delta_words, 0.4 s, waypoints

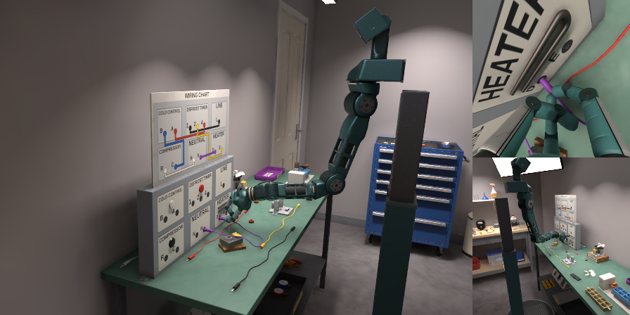R -27 604 1508, -57 81 17, 77 59 -23, 16, tips 0 30 106, 9 5 148, -7 4 146. Base. Camera 1504, 1 21 98, 100 -3 0

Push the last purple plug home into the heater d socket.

R right 4 down 1 near 2 tipaway 0 open 6t500499500i479488484m520489485 B501500499
